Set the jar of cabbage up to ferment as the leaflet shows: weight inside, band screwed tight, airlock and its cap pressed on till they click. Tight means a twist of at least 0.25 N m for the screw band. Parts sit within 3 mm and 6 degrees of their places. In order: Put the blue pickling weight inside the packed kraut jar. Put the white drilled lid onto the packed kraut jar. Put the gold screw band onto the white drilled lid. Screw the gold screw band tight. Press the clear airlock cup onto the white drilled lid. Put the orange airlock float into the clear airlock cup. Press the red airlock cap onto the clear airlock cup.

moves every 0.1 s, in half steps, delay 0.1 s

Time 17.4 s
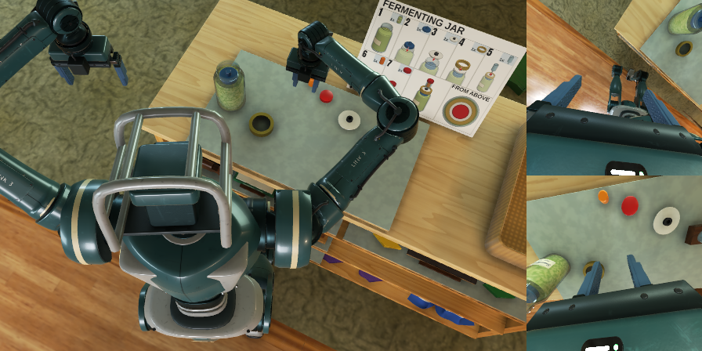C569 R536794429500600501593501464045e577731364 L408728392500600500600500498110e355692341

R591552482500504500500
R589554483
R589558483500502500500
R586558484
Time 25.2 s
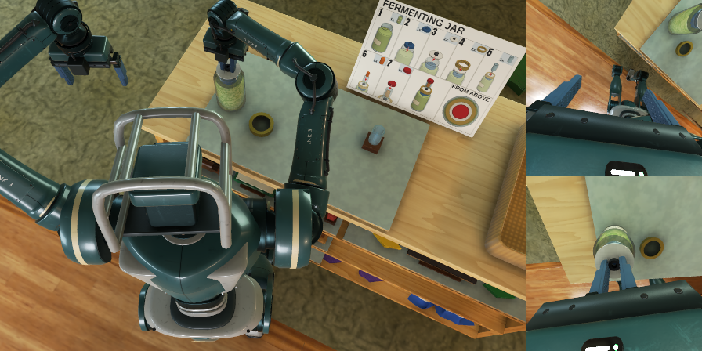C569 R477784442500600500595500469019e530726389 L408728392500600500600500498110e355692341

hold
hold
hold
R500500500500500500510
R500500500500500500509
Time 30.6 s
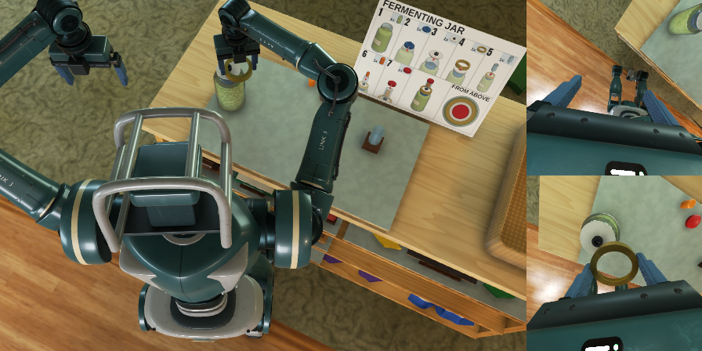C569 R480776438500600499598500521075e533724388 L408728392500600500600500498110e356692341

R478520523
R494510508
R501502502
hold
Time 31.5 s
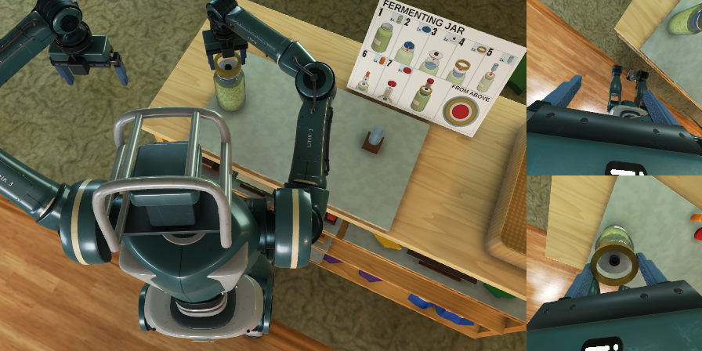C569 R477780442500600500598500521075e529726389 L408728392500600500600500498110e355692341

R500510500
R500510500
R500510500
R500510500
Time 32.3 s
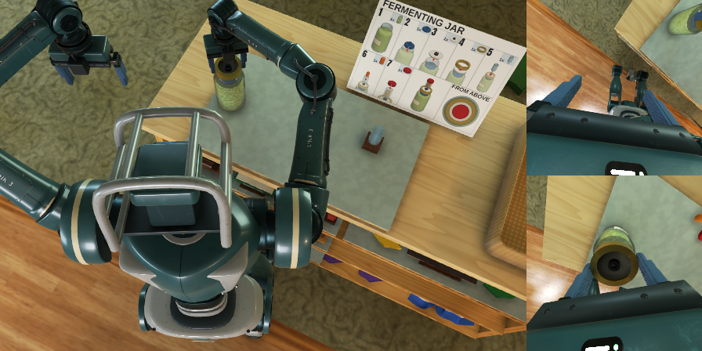C569 R477785442500600500598500521075e530728389 L408728392500600500600500498110e355692341

R500510500
R500508500
R500506500
R500510500
R500512500
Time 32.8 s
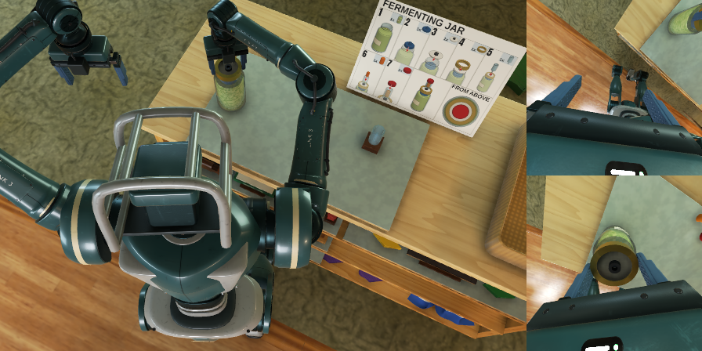C569 R477786442500600500598500521075e530729389 L408727392500600501600500498110e355692341

R500500500
hold
hold
hold
hold
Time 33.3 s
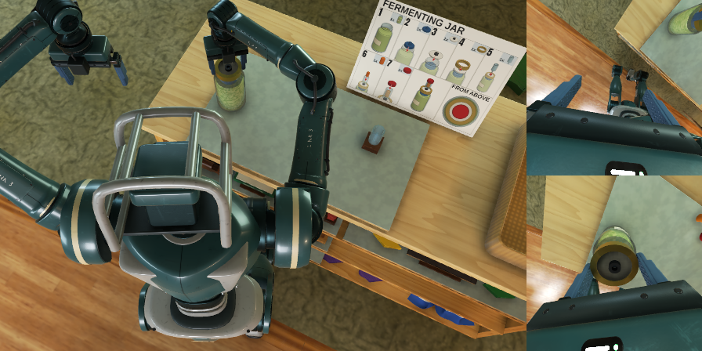C569 R477786442500600500598500521075e530729389 L408728392500600500600500498110e355692341

hold
R500502500500520500500
R500506500500558500500
R502508499500586500500
R502508499498596501500
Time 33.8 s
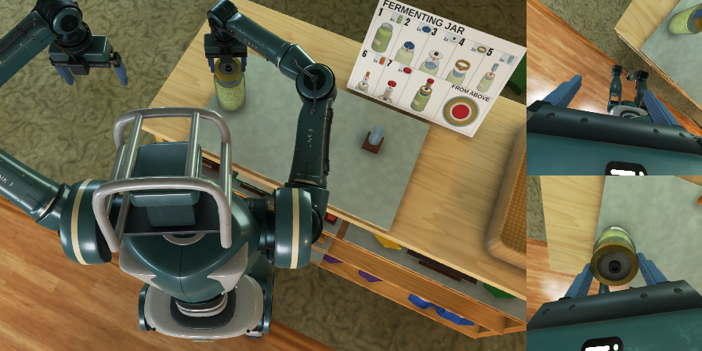C569 R477786442500600500599500487075e530728389 L408727392500600501600500498110e355692341

R502508499498598501500
R502508499498598501500
R502508499499598503500
R500508500499598503500
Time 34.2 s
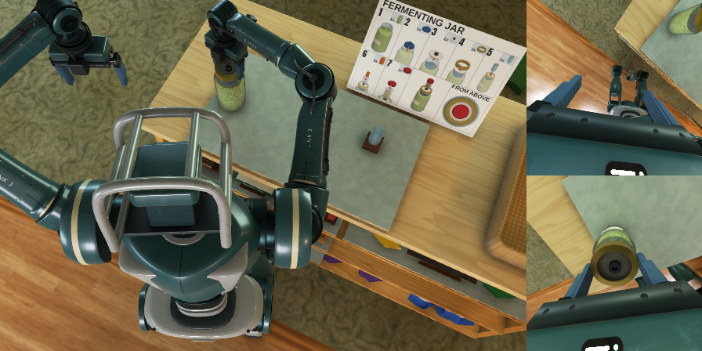C569 R477786442500600500568500426075e529727389 L408728392500600501600500498110e355692341

R500508500498598501500
R500508500500598500500
R502508499500598500500
R502508499498600501500
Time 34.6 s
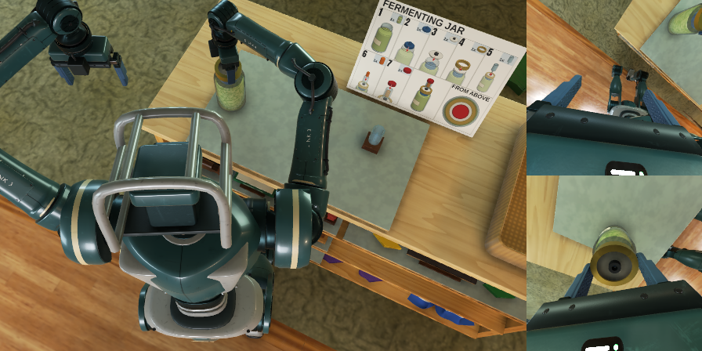C569 R477786442500600500504500400075e529725389 L408727392500600501600500498110e355692341

R502508499498600501500
R500506500500598500500
R500506500498598501500
R500508500498598501500
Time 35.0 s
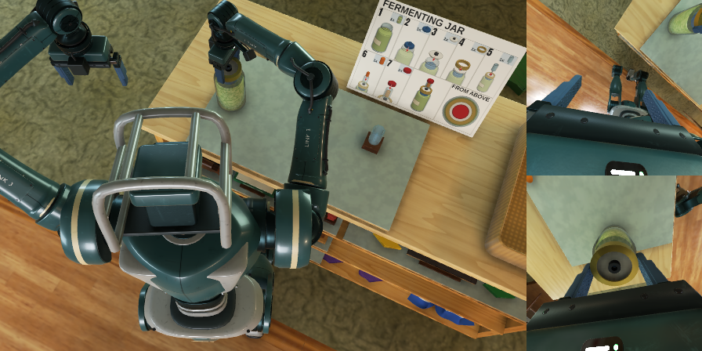C569 R477786442500600500439500421075e529724388 L408727392500600501600500498110e355692341

R500506500498598501500
R500506500498598501500
R500508500499598503500
R500508500499598503500
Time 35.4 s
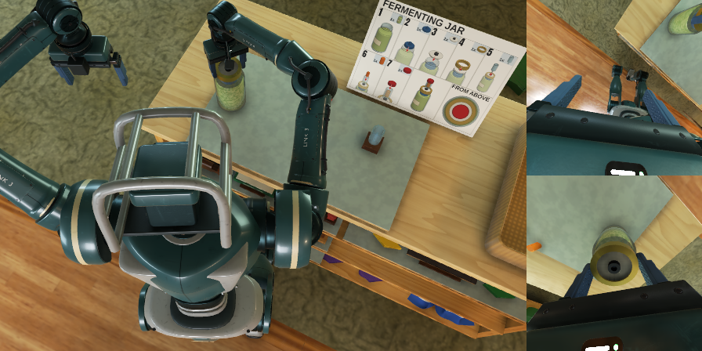C569 R477786442500600501402501479075e528722388 L408727392500600501600500498110e355692341

R500508500499600503500
R500508500499600503500
R500508500499598503500
R501508502499598503500
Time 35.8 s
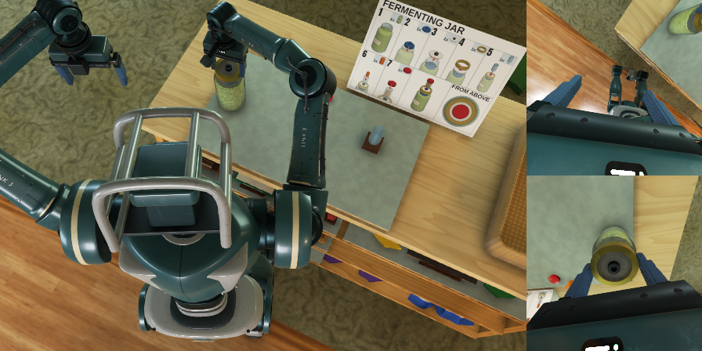C569 R476786442501600501412500547075e526719387 L408727392500600501600500498110e355692341

R501508502499598503500
R503506501499598503500
R503506501499598503500
R503508501501600502500
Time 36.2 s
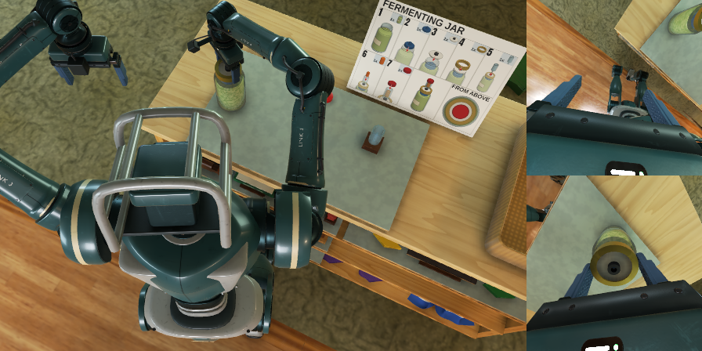C569 R476787442500600500463500593075e525717386 L408728392500600500600500498110e355692341

R503508501500600500500
R503508501500598500500
R503508501500596500500
R503506501500570500500
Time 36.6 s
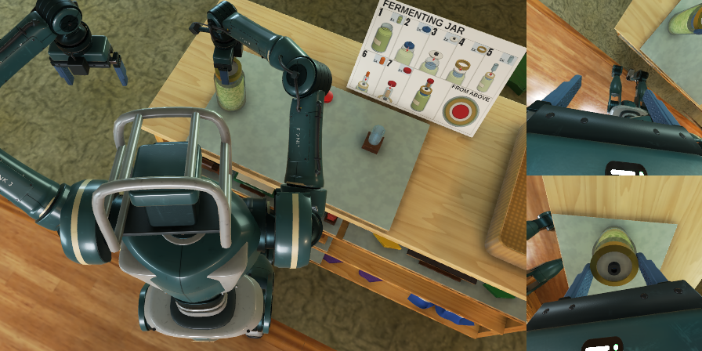C569 R476787442500600500531500595075e523715385 L408727392500600501600500498110e355692341

R502506499500534500500
hold
hold
R500500500
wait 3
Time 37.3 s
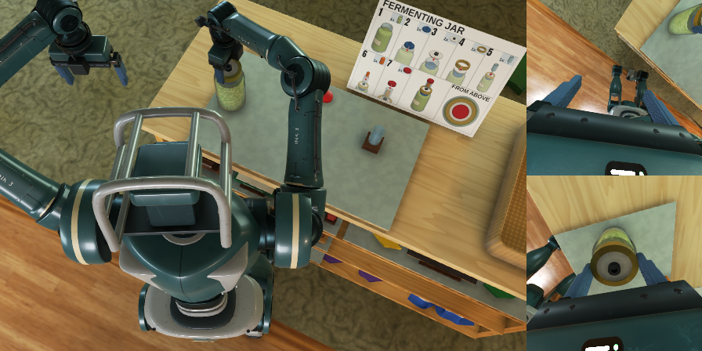C569 R476787442500600500545500589075e522714385 L408727392500600500600500498110e356692341

hold
R500500500500500500510
hold
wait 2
R500502500500478500500
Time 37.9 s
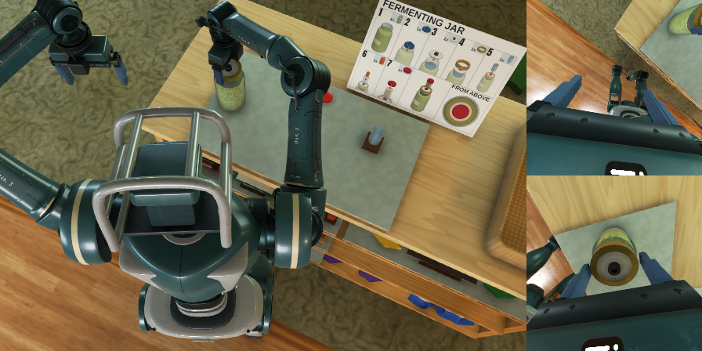C569 R476787442500600500545500589085e522714385 L408727392500600500600500498110e355692341

R502504499500438500500
R502506499500410500500
R503502501502400499500
R500502500502398499500
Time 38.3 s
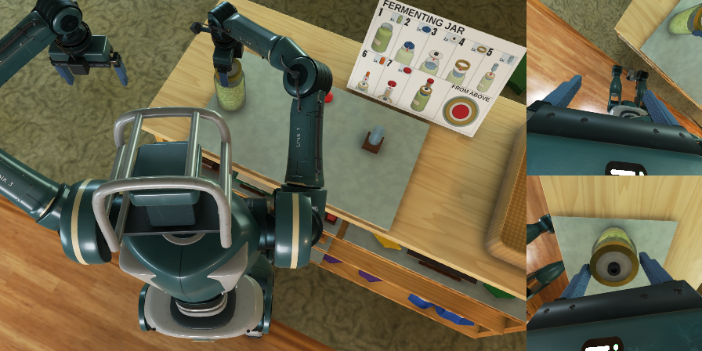C569 R477788442500600500500500600085e524717386 L408728392500600500600500498110e355692341

R500500500500398500500
R500500500500398500500
R500500500502398499500
R498500501502396499500
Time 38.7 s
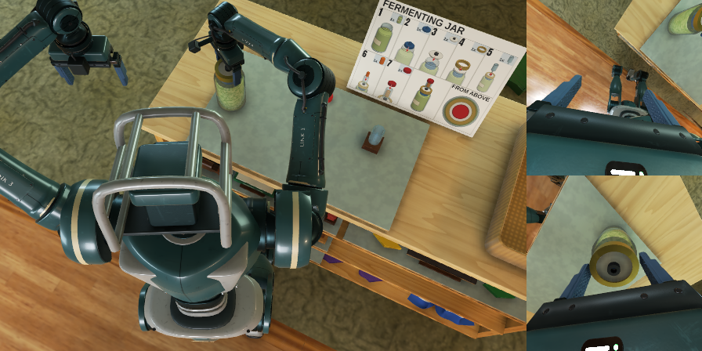C569 R477788442500600500433500575085e527720387 L408728392500600500600500498110e355692341

R500500500500396500500
R501500502500398500500e505510502
R500500500502398499500
R500500500502398499500
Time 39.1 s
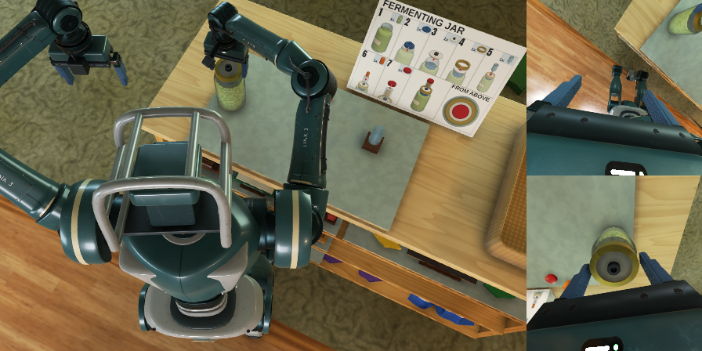C569 R477788442500600500401500510085e528723388 L408727392500600500600500498110e355692341

R500500500500398500500
R500500500500398500500
R500500500502398499500
R500500500502420499500
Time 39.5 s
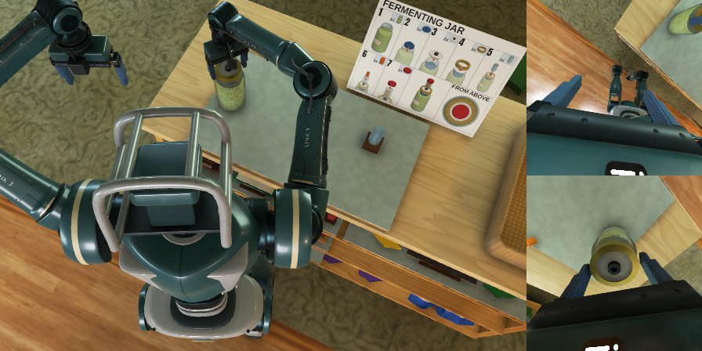C569 R477788442500600500419500441085e529726389 L408728392500600500600500498110e355692341

R500500500500458500500
R500500500
hold
R500500500500500500480
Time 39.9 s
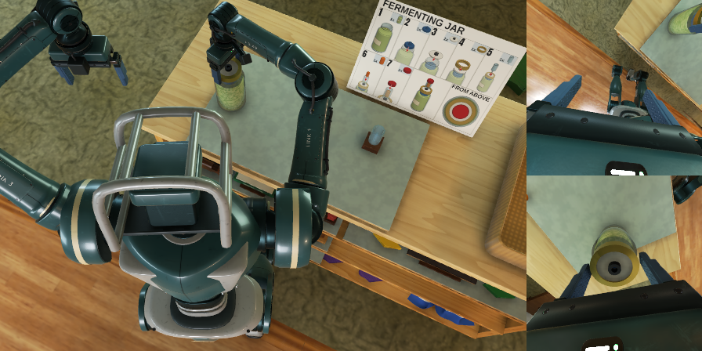C569 R477788442500600500439500421085e529726389 L408728392500600500600500498110e355692341

hold
hold
hold
hold
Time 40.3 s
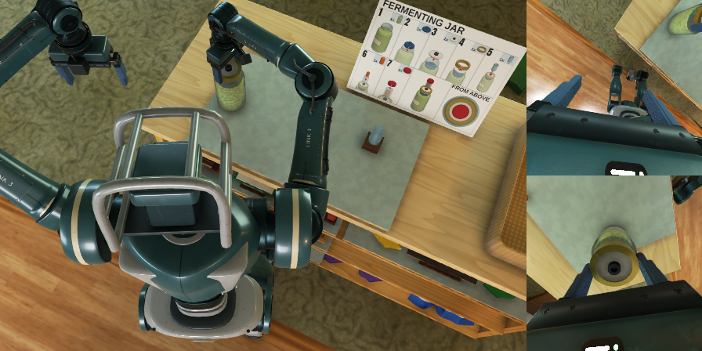C569 R477788442500600500439500421076e529726389 L408728392500600500600500498110e355692341

hold
R500504500500522500500
R500508500500560500500
R500514500500588500500
R500518500498598501500
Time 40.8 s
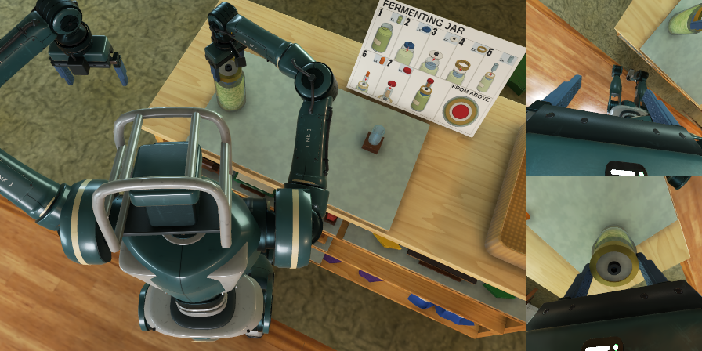C569 R477788442500600501415500447076e529726389 L408727392500600501600500498110e355692341

R500520500498600501500
R500522500498600501500
R500522500498600501500
R500522500498600501500
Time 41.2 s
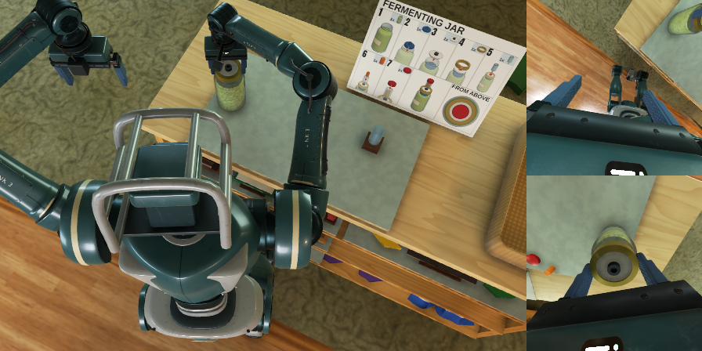C569 R477788442500600501401500515076e528724388 L408727392500600501600500498110e355692341

R500522500498600501500
R500522500496600501500
R500522500497600503500
R500522500499600503500
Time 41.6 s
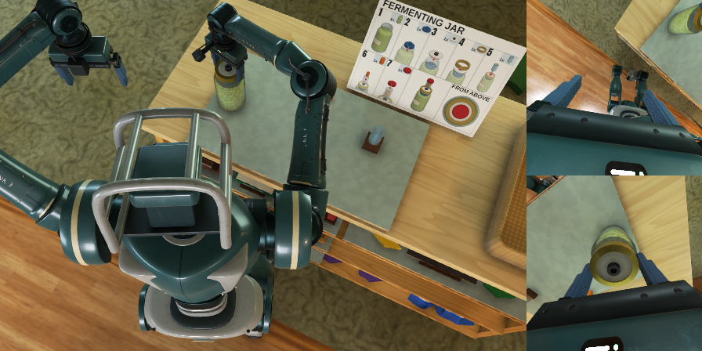C569 R477788442500600500435500576076e527722388 L408727392500600501600500498110e355692341

R500522500498588501500
R500522500498568501500
R500522500498552501500
R500522500497544499500
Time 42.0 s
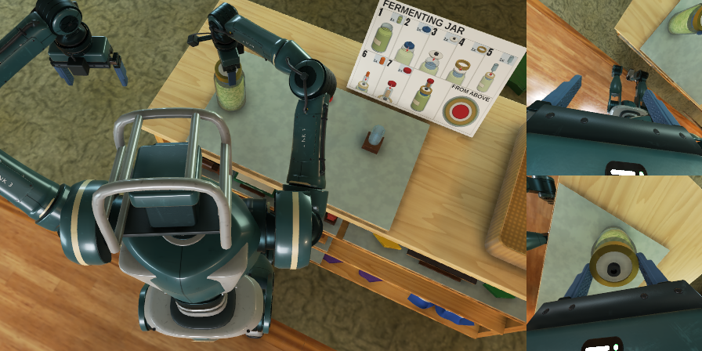C569 R477788442500600501481499598076e527720387 L408727392500600501600500498110e355692341

R500522500497540499500
R500522500497538499500
R500522500499536498500
R500522500498534501500
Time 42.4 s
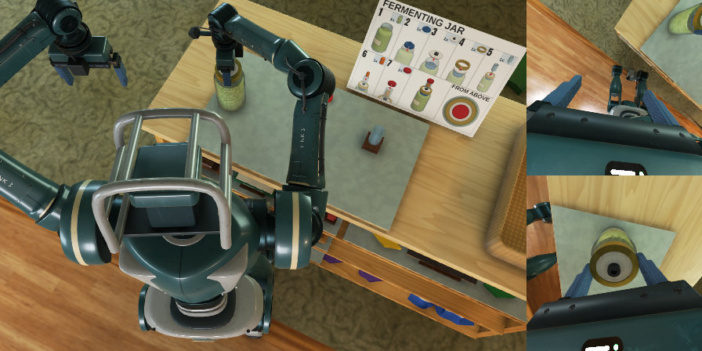C569 R476788442500600501508499600076e526719387 L408727392500600501600500498110e355692341

R500522500498534501500
R502522499498536501500
R502520499497532499500
R501502502500492500500
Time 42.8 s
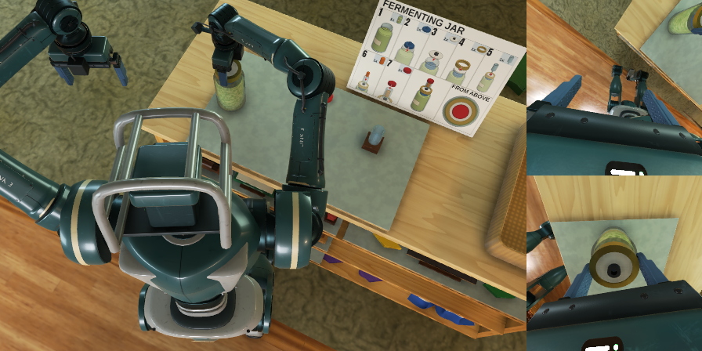C569 R476789442499600501530499595076e525719387 L408727392500600501600500498110e355692341

hold
hold
R498500501500500500500
hold
R498500501500500500513
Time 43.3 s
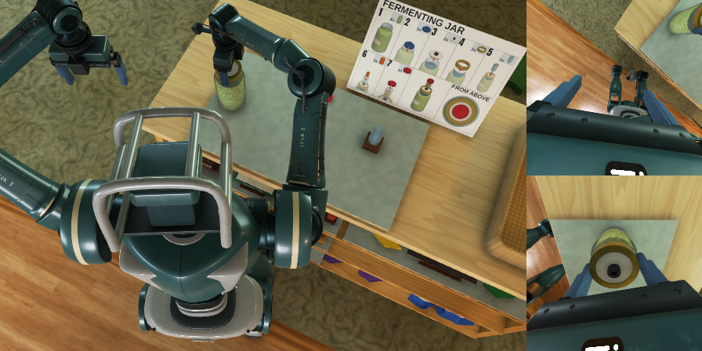C569 R476789442499600501522500598076e526719387 L408727392500600500600500498110e356692341

hold
hold
hold
R502494499
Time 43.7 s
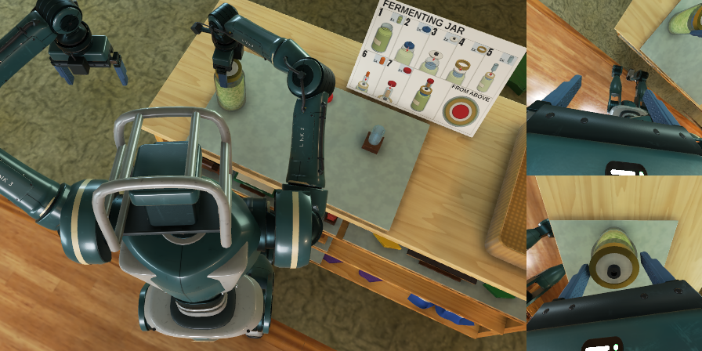C569 R476789442499600501522500598089e526719387 L408727392500600500600500498110e356692341

R506472498
R519452493500500500495
R554454479500498500500
R590468468500496500494
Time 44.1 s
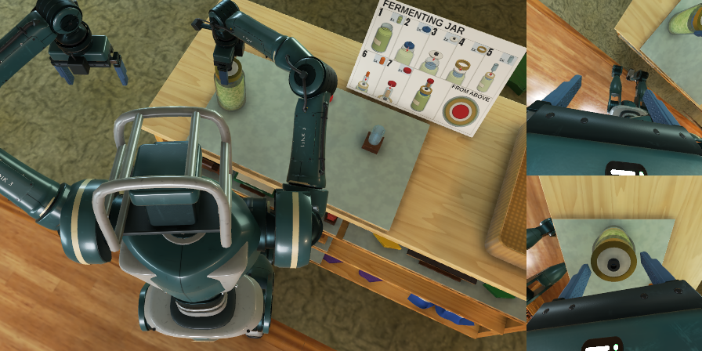C569 R479782441499600501522499598084e531715384 L408728392500600500600500498110e355692341

R609484461500496500500
R611492460500494500495
R611500460499494498500
R611504460499494498496
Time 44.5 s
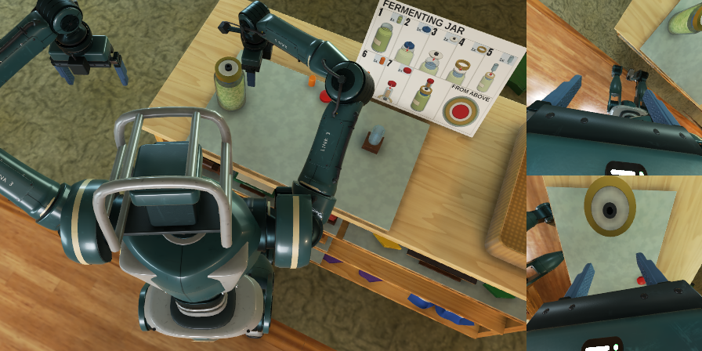C569 R501779433499600501518499598074e552711375 L408728392500600500600500498110e355692341

R611508460497494499500
R611508460498494501495
R609512461500494500500e585530440
R609514461500494500500e582542439
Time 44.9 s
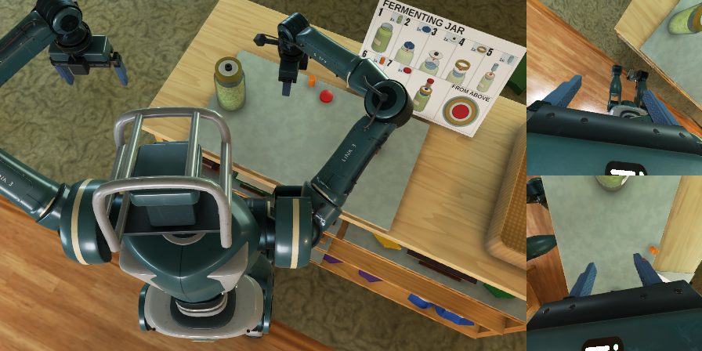C569 R524781425499600501514499599065e571714363 L408728392500600500600500498110e355692341

R607518462499494498500e576554439
R609522461499494498500
R609526461499494498500
R607526462500494500500
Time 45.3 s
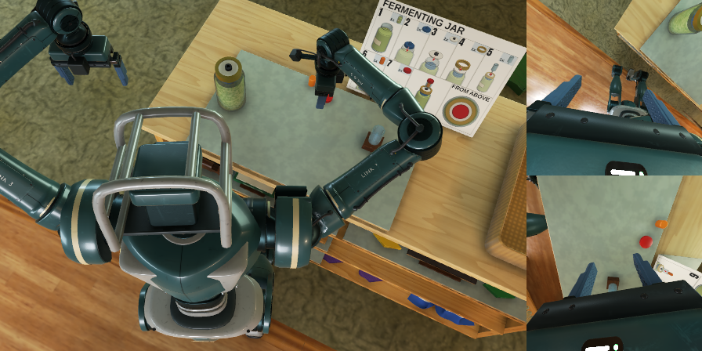C569 R547785416499600501509499600065e585725349 L408728392500600500600500498110e355692341

R606528464500494500500e544554433
R606532464
R606536464499498498500
R600534464499498498500
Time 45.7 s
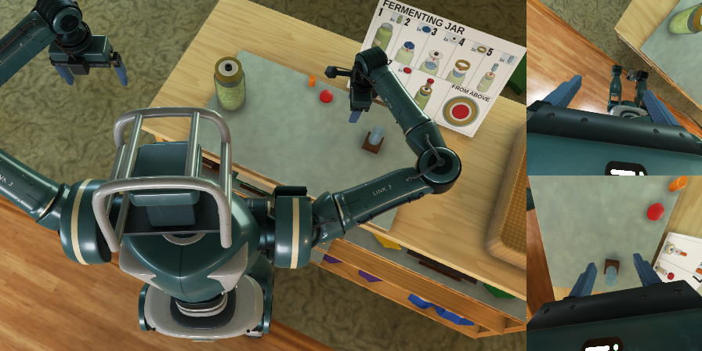C569 R569791408498600501506499600065e593736335 L408727392500600500600500498110e355692341

R581530471
R556522480
R528512490
hold
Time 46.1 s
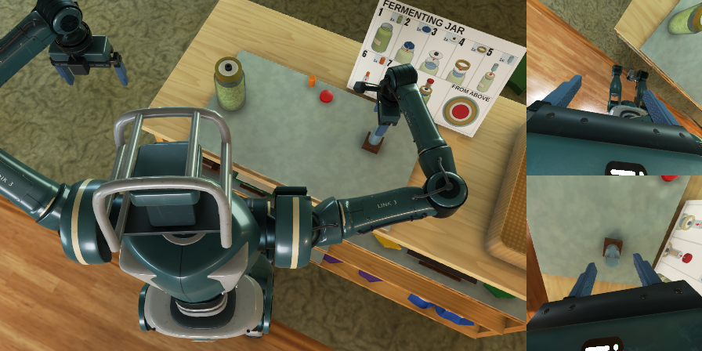C569 R584797403499600500505500600065e595740328 L408728392500600500600500498110e355692341

hold
hold
hold
R499524498500500500496
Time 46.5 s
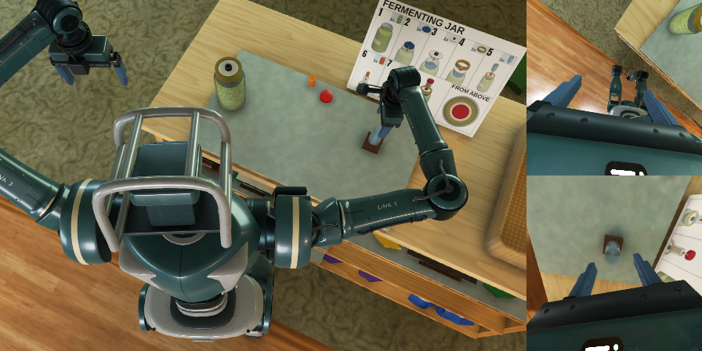C569 R584797403499600500505500600065e595740328 L408728392500600500600500498110e355692341

R499550496500500500487
R501568496
R499568498502500499494
R500558500
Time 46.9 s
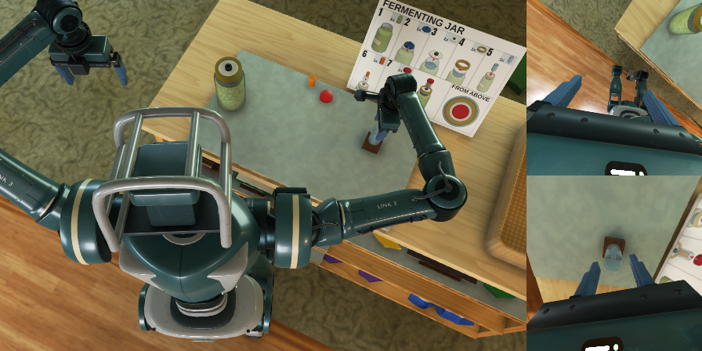C569 R584807402499600500505500600048e595742329 L408728392500600500600500498110e355692341

R498542501
R500522500
hold
R500500500
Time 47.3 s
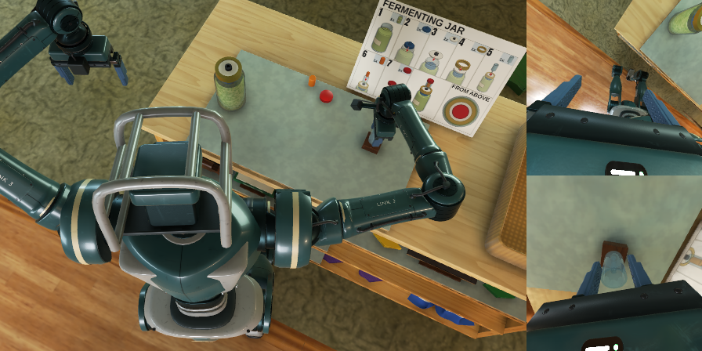C569 R584815402500600501505499600047e595743329 L408728392500600500600500498110e355692341

R500500500501500502478
hold
hold
hold
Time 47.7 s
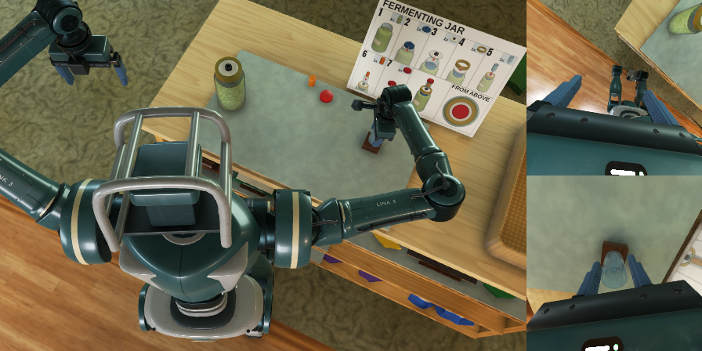C569 R584815402499600501505499600047e595743329 L408728392500600500600500498110e355692341

hold
hold
hold
hold
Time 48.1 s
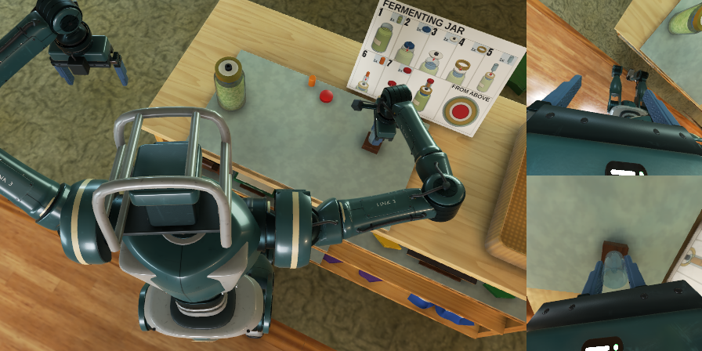C569 R584815402499600501505499600035e595743329 L408728392500600500600500498110e355692341

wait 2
R498474501
R492448503499498498500
R466434512
R434434524500498500500
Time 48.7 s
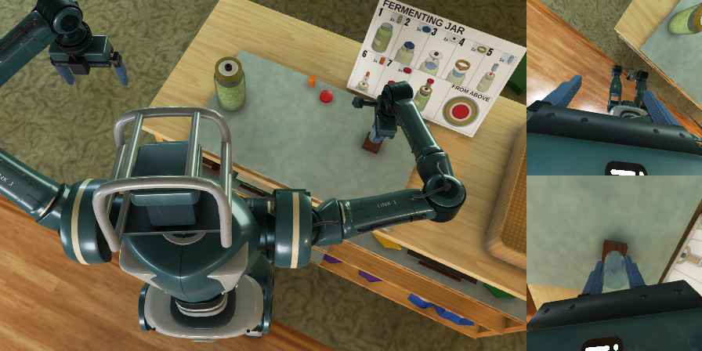C569 R583808402499600501504499600035e595742329 L408727392500600500600500498110e355692341

R413440531
R408446533498498501500
R406448534
R404450534500496500500
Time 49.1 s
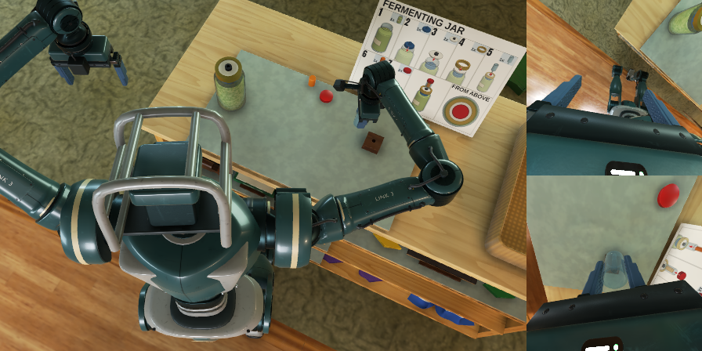C569 R565796409500600500503500600035e591735341 L408728392500600500600500498110e355692341

R402452535
R402454535501496502500
R402456535e455460563
R402458535500498500500
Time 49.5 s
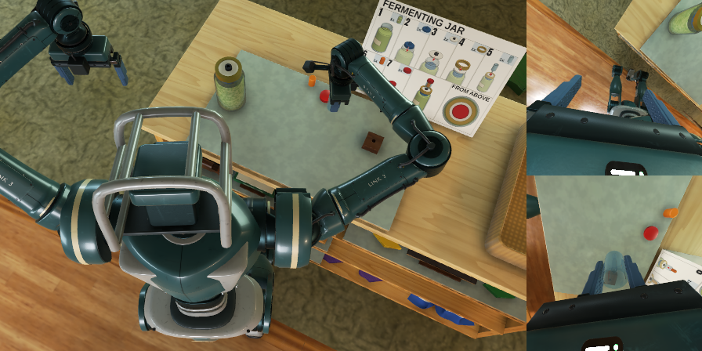C569 R545785416500600500501500600035e583728354 L408728392500600500600500498110e355692341

R400458536500498500500
R400462536500496500500
R400464536
R398464536501496502500
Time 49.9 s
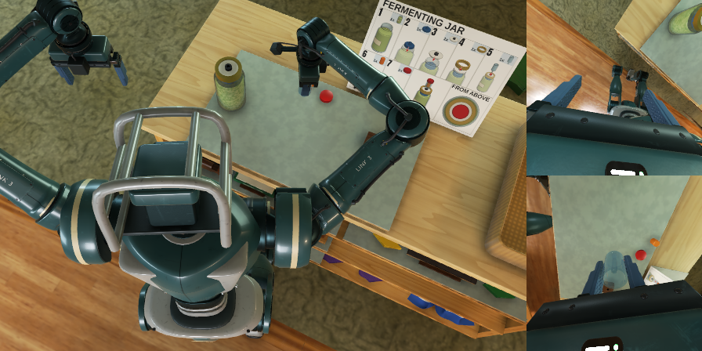C569 R524777424500600500499500600035e570721368 L408728392500600500600500498110e355692341

R399466538
R399468538500498500500e413476548
R397472539500498500500e407478544
R396474537
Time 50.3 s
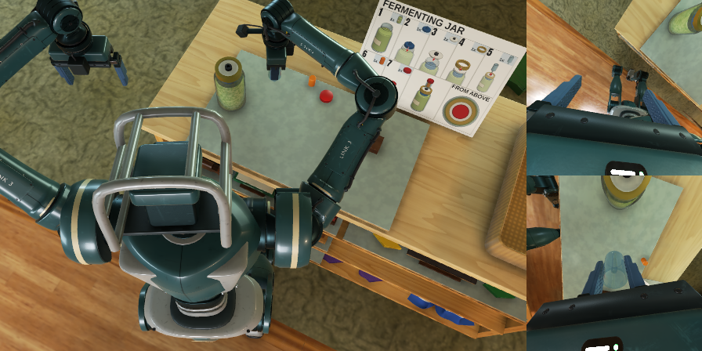C569 R503770432500600500497500600035e552716378 L408728392500600500600500498110e356692341

R396482537
R399488538502498499500
R416496532
R440500522
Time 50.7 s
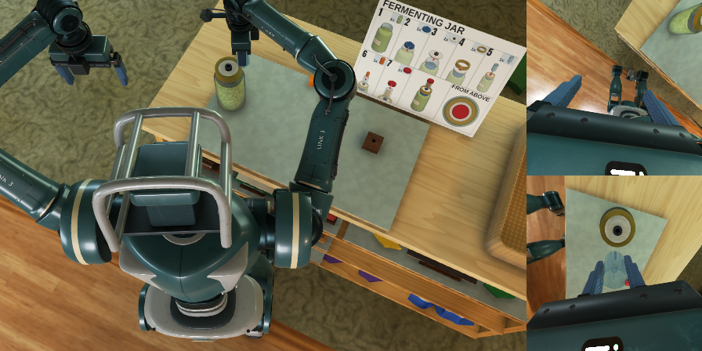C569 R482766440500600500496500600035e530717385 L408728392500600500600500498110e356692341

R470502511501500502500
hold
R501500502
hold
